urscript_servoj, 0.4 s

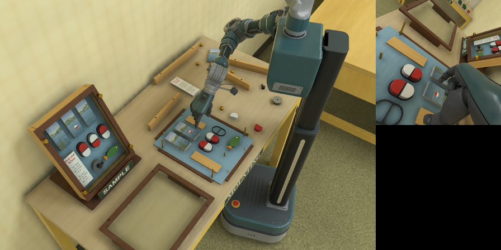R joints 48 31 -85 123 34 -60 25, 342 98 94, 2 1 -100, 39 92 2, 49, tips 15 3 124, 15 90 125, 6 44 74, -10 40 64, -22 40 58. Torso joints 777. Base. Camera 133 1117 1326, 17 -61 -77, -97 -26 0
servoj([0.8399, 0.5423, -1.4874, 2.1440, 0.5963, -1.0393, 0.4420])
rq_move(125)
set_thumb([0.015, 0.003, 0.124])
set_index([0.015, 0.090, 0.125])
set_middle([0.006, 0.044, 0.074])
set_ring([-0.010, 0.040, 0.064])
set_little([-0.022, 0.040, 0.058])
set_torso([0.777])
set_base([0.000, 0.000, 0.0000])

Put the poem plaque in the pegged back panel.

servoj([0.9308, 0.8137, -1.4650, 2.0899, 0.9045, -0.8205, 0.1541])
set_ring([-0.010, 0.040, 0.065])
set_little([-0.021, 0.040, 0.059])
set_base([0.000, 0.000, 0.0001])
